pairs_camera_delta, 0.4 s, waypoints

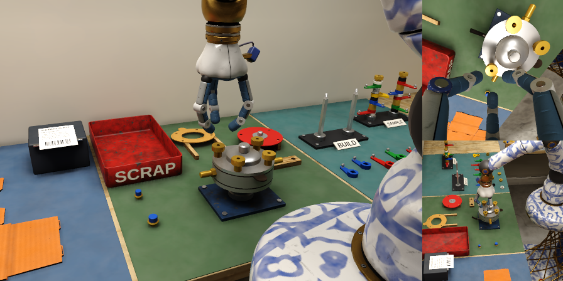R 16 -35 707, -3 91 41, 30 40 -87, 34, tips 0 -25 146, 21 12 147, -22 12 147. Base. Camera 429, 3 -91 -42

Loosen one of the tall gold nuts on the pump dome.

position x=-2 y=+39 z=+19 rotation rx=+0.4 ry=+0.2 rz=-0.2 grip=-1 thumb thumb_x=+0 thumb_y=+0 thumb_z=+0 index index_x=-1 index_y=+0 index_z=+0 middle middle_x=+0 middle_y=+0 middle_z=+1 | base forward=+0 left=+0 turn_left=+0.0
